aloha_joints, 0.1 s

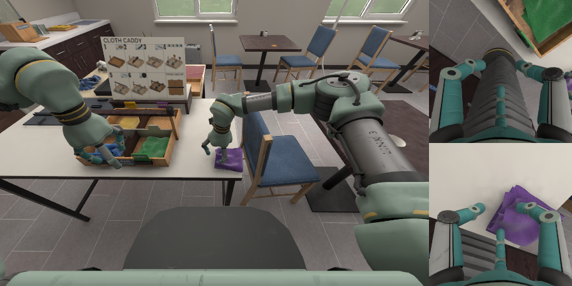R joints 97 15 -111 94 -106 78 -29, 493 -12 33, 0 8 -100, -11 -99 -8, 62, tips 0 -39 147, 34 20 147, -33 19 147. L joints 114 66 -99 128 -113 115 8, 364 309 184, 0 0 -100, 96 -27 0, 61, tips 0 38 146, 33 -19 146, -33 -19 146. Torso joints 355. Base. Head 0 48. Camera 105 2 538, 67 0 -75, 0 -100 0
[1.989, 1.150, -1.736, 2.237, -1.973, 2.008, 0.145, 0.43, 0.000, 0.038, 0.146, 0.033, -0.019, 0.146, -0.033, -0.019, 0.146, 1.688, 0.256, -1.936, 1.640, -1.848, 1.357, -0.501, 0.43, 0.000, -0.039, 0.147, 0.034, 0.020, 0.147, -0.033, 0.019, 0.147, 0.355, 0.000, 0.000, 0.000, 0.000, 0.837]

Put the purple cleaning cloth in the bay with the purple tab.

[1.989, 1.151, -1.737, 2.237, -1.973, 2.008, 0.145, 0.43, 0.000, 0.039, 0.147, 0.033, -0.019, 0.146, -0.033, -0.018, 0.146, 1.660, 0.281, -1.898, 1.653, -1.850, 1.303, -0.485, 0.47, 0.000, -0.042, 0.147, 0.037, 0.021, 0.147, -0.036, 0.021, 0.147, 0.355, 0.000, 0.000, 0.000, -0.001, 0.837]
